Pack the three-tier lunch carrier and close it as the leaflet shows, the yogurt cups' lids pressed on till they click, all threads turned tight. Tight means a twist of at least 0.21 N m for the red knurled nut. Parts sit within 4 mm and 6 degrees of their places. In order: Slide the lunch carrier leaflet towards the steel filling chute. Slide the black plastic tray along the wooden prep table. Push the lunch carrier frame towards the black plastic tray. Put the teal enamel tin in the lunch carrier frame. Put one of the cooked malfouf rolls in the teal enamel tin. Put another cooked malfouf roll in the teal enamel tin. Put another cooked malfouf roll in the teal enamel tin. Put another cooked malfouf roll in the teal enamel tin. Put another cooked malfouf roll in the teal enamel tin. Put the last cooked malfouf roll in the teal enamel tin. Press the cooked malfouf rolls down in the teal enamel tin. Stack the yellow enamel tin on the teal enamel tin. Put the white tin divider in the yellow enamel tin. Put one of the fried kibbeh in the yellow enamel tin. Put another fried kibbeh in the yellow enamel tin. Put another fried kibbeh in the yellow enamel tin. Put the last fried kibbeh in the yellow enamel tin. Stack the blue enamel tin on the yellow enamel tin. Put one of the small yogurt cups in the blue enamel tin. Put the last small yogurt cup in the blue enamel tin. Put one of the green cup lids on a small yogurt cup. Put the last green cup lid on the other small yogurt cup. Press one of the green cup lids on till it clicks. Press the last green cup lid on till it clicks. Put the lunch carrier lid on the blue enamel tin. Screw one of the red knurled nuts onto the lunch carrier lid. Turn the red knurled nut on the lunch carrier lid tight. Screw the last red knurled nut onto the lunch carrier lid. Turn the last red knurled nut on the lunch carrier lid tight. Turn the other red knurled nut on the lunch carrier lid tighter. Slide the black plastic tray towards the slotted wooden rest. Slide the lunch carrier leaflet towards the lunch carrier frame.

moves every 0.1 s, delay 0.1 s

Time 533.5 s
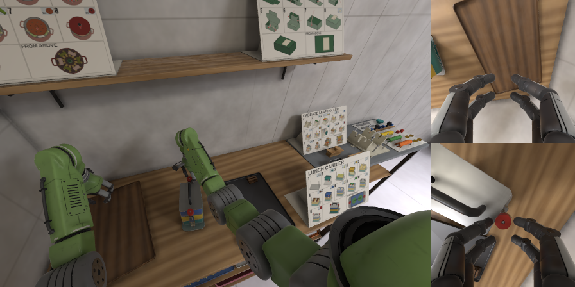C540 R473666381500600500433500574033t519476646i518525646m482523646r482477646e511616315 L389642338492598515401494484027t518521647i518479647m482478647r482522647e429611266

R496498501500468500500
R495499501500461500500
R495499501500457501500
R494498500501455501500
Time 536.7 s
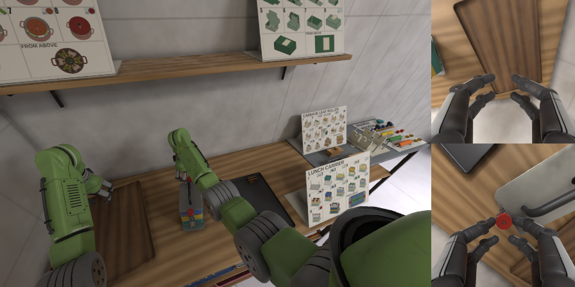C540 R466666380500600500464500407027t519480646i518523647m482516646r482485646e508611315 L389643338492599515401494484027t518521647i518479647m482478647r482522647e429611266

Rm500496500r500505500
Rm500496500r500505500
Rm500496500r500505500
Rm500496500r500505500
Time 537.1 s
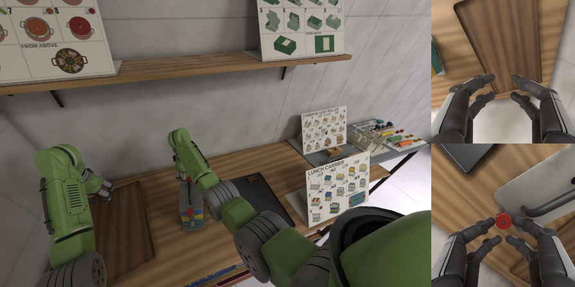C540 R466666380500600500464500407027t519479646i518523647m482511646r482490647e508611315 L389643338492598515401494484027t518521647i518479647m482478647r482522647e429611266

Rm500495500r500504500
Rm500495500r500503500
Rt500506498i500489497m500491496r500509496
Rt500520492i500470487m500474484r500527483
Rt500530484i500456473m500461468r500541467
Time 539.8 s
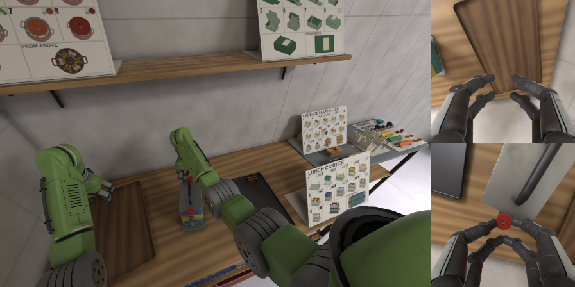C540 R467666382500600500419500441019t516484645i518519646m482505645r482496645e508611317 L389643339492598515401494484027t518521647i518479647m482478647r482522647e429611266

Ri498454470
Ri498454470
Ri497454470
Rt501523488i498463480m500467477r500535475
Rt500508497i499486496m500487494r500513494
Rt500499500i500500501m500500501r500500501
Ri500501500m500501500r500499500
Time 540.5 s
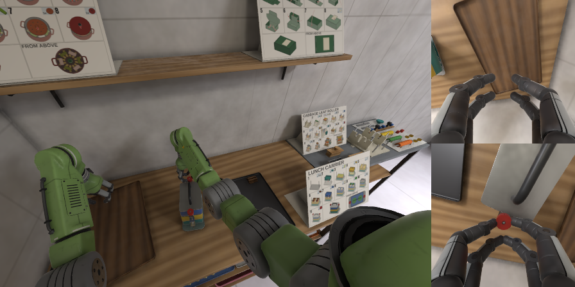C540 R468666382500600500417500444020t517484645i518520646m482505645r482495646e508611316 L389643338492598515401494484027t518521647i518479647m482478647r482522647e429611266

Rt501498500i500501499m500501499r500499499
R501500499t500498500i500501499m500501499r500499499
Rt500494500i500504499m500506499r500494499
Rt501492501i500506500m500514501r500487500
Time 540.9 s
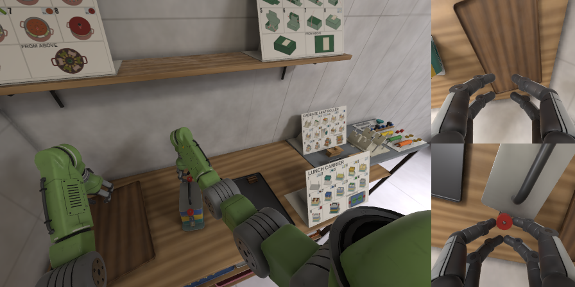C540 R468666382500600500417500445026t517481645i518523646m482508646r482493646e508611316 L389643338492599515401494484027t518521647i518479647m482478647r482522647e429611266

Rt501495501m500514501r500485500
Rt501499501i500501501m500511501r500488501
R501498499t501502501i500498501
R501492499i500496500
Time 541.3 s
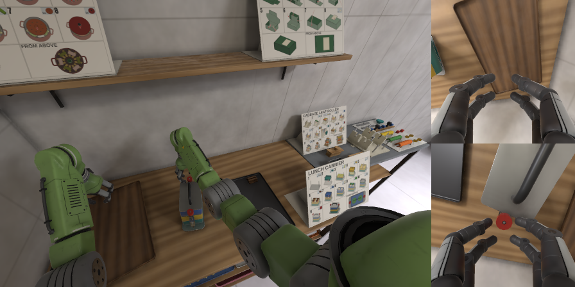C540 R468666382500600500416500445037t518475646i518528647m482522646r482478646e508611316 L389642338492598515401494484027t518521647i518479647m482478647r482522647e429611266

R502484499i500496500
R502472498
R504464497
R513468494500497500500e504498500
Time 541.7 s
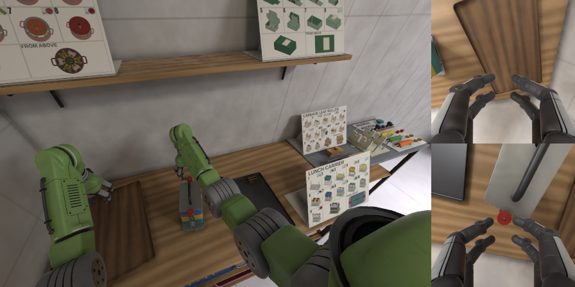C540 R468660382500600500416500445032t519477647i518524647m482523646r482477647e508609317 L389643338492599515401494484027t518521647i518479647m482478647r482522647e429611266

R524479490500494500500e511508496
R537489485500490499500
R548496481499488499500
R554500479499486499500
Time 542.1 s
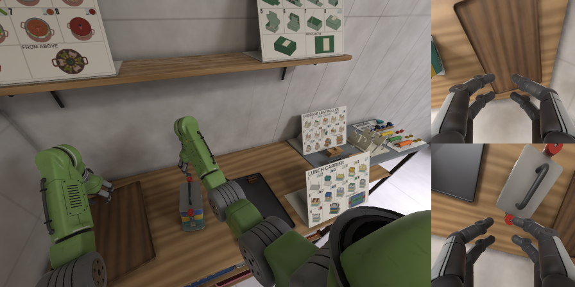C540 R477650379500600501421501438031t519477647i518524647m482523646r482477647e513613314 L389643338492599515401495484027t518521647i518479647m482478647r482522647e429611266

R555500479499486499500
R555501479499486499500
R554503479499486499500
R553507479498485499500
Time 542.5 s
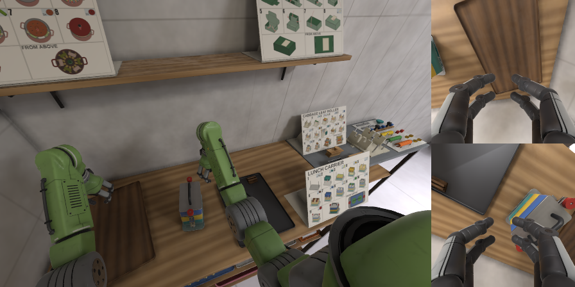C540 R502650369499600502438501422031t519477647i518524647m482523646r482477647e530617299 L389643338492599515401494484027t518521647i518479647m482478647r482522647e428611266

R552511479498485499500
R551516480499486499500
R550521481499486499500
R549525481499485499500
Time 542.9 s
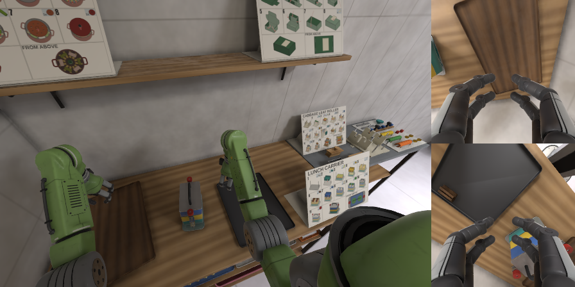C540 R522655362499600501453500412031t519477647i518524647m482523646r482477647e538620290 L389643339492599515401494484027t518521647i518479647m482478647r482522647e428611266

R547527481500486499500
R545528482500486499500
R545529482500486499500
R545529482500486499500
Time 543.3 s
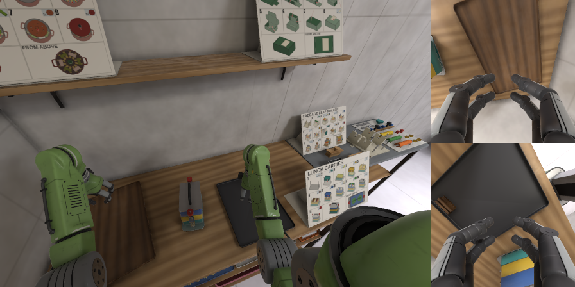C540 R542666354500600501474501404031t519477647i518524647m482523646r482477647e544627280 L389643339492599515401494484027t518521647i518479647m482478647r482522647e428611266

R545529482500486500500
R545529482500486500500
R544528482500487499500
R541526483500488499500
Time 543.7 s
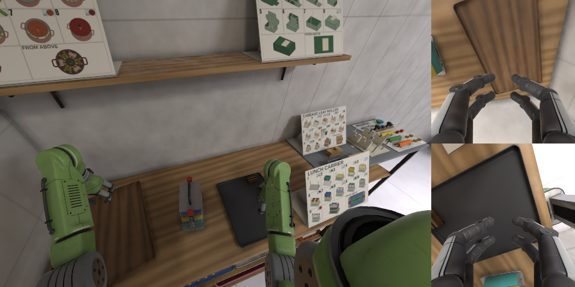C540 R561679346499600500495500400031t519477647i518524647m482523646r482477647e548633272 L389643339492598515401494484027t518521647i518479647m482478647r482522647e428611266

R536523485500489499500
R526517489500492499500
R516510493500495499500
R507504497
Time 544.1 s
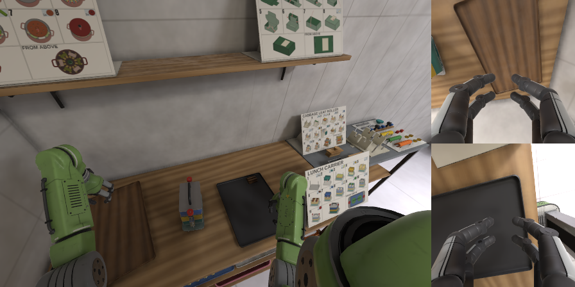C540 R576689340499600500511500401031t519477647i518524647m482523646r482477647e550635268 L389643339492598515401494484027t518521647i518479647m482478647r482522647e428611267

hold
hold
hold
hold
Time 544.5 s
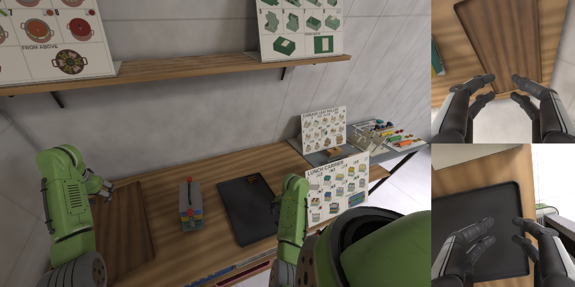C540 R578691340500600500513500401031t519477647i518524647m482523646r482477647e550636268 L389643339492598515401494484027t518521647i518479647m482478647r482522647e428611266

hold
R499499499
hold
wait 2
B496502504
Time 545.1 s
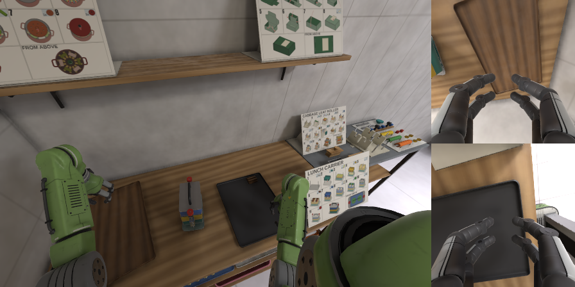C540 R578690340500600500512500401031t519477647i518524647m482523646r482477647e550635268 L389643339492598515401494484027t518521647i518479647m482478647r482522647e428611267

B485506514
R500498498 B470512526
R499496494 B459516537
B453518542
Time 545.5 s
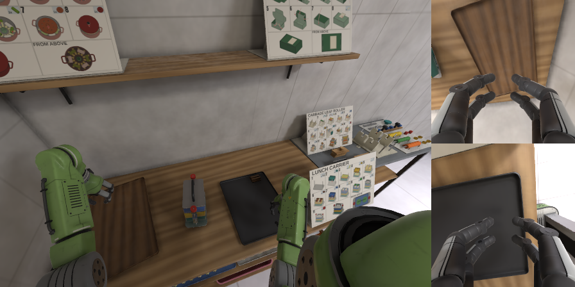C541 R578691337500600499513499401031t519477647i518524647m482523646r482477647e548635261 L389643337491599514402494484027t518521647i518479647m482478647r482522647e427611258

B454518541
B462515533
B476510522
hold
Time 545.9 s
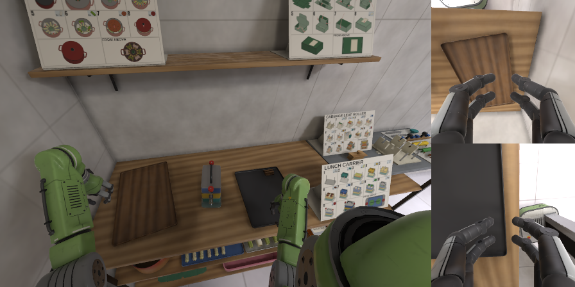C539 R579689342500600501512501401031t519477647i518524647m482523646r482477647e551636273 L389643341492598516401495484027t518521647i518479647m482478647r482522647e429611270

hold
hold
hold
hold
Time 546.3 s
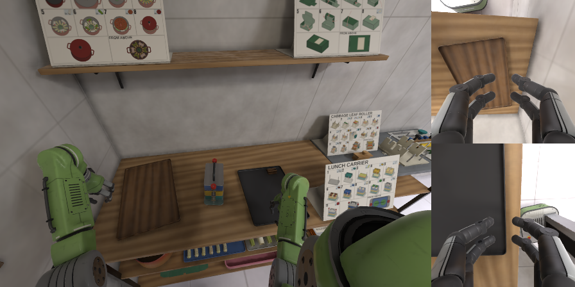C540 R578691340500600500512500401031t519477647i518524647m482523646r482477647e550635267 L389643339492599515401494484027t518521647i518479647m482478647r482522647e428611266

hold
hold
hold
hold
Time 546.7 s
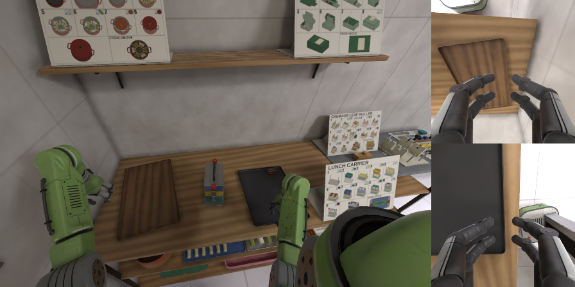C540 R578690340500600500512500401031t519477647i518524647m482523646r482477647e550636269 L389643339492598516401494484027t518521647i518479647m482478647r482522647e429611267

hold
hold
hold
R500498496
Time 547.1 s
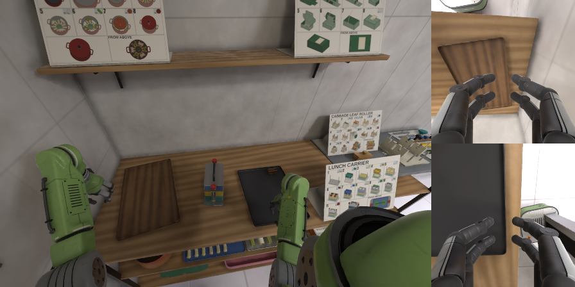C540 R578691340500600500513500401031t519477647i518524647m482523646r482477647e550635268 L389643339492599515401494484027t518521647i518479647m482478647r482522647e428611266

hold
hold
R498501500500501500500t500504500i500496500m500497500r500503500
R496501500t500505498i500494498m500494498r500506498
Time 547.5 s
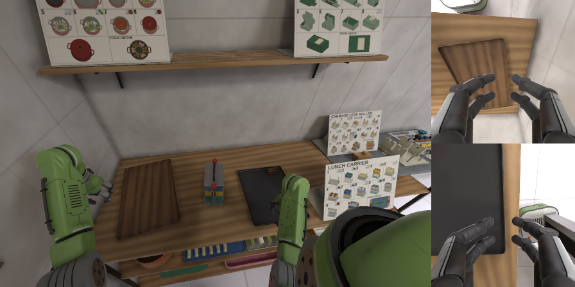C540 R578690340500600500512500401031t519477647i518524647m482523646r482477647e550636269 L389643339492598515401494484027t518521647i518479647m482478647r482522647e428611267

R497500500t500516494i500478492m500478492r500522492
Rt500501500i500498500m500499500r500501500
Rt500510497i500486495m500487496r500514495
Rt500493503i500509504m500509504r500491504
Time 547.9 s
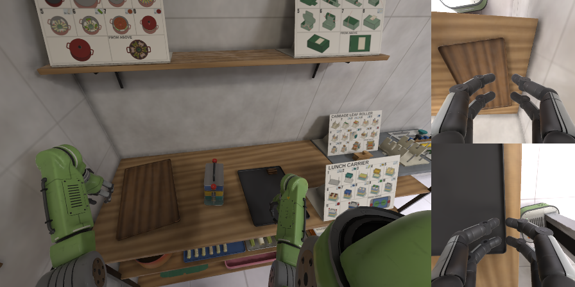C540 R577691340500600500512500401006t519488643i518510643m482510642r482490643e550636268 L389643339492599515401494484027t518521647i518479647m482478647r482522647e428611266

hold
hold
R501504499t500496501i500506501m500506501r500494501
R501509499m500504501r500496501
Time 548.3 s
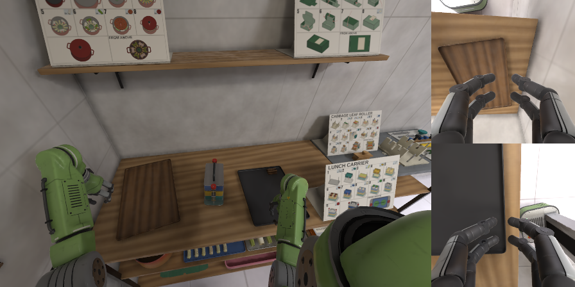C540 R577691340500600500512500401020t519482646i518517646m482517646r482483646e550636268 L389643339492598515401494484027t518521647i518479647m482478647r482522647e428611267

R501512499t500498500i500503500
R501514500500499500500
R502513500
R501510499
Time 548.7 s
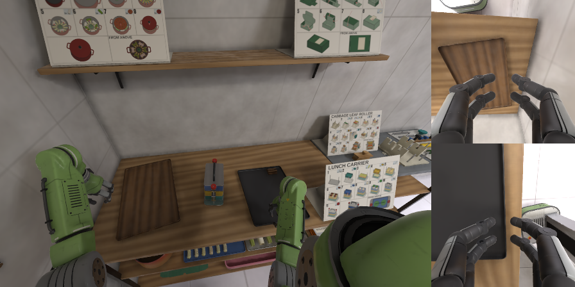C540 R577696340500600500512500401025t519479646i518521646m482521647r482479647e550637268 L389643339492598515401494484027t518521647i518479647m482478647r482522647e428611267

R500505499
hold
hold
hold
hold
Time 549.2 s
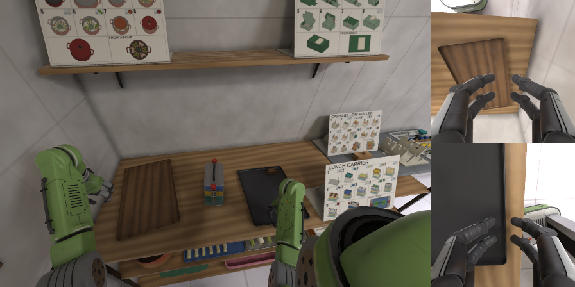C540 R578699340500600500512500401026t519479646i518521646m482521647r482479647e550638268 L389643339492598515401494484027t518521647i518479647m482478647r482522647e428611266

R500504498
R500509498
R500510498
R500509498
